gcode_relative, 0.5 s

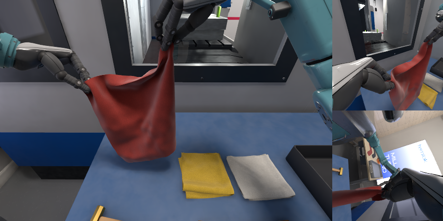R 536 -2 399, 28 49 -83, -54 79 28, 0, tips 16 43 125, 22 51 126, 4 49 124. L 539 188 300, -18 -65 -74, -95 30 -3, 0, tips 15 -40 124, 21 -50 125, 5 -45 124. Base. Head 0 36. Camera 203 0 469, 81 0 -58, 0 -100 0

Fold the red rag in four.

T1 G91 G1 X22.5 Y-1.6 Z-24.5 A-0.1 B2.0 C-5.6 S0.0
T2 G91 G1 X19.8 Y31.3 Z35.9 A11.3 B-5.7 C9.1 S0.0
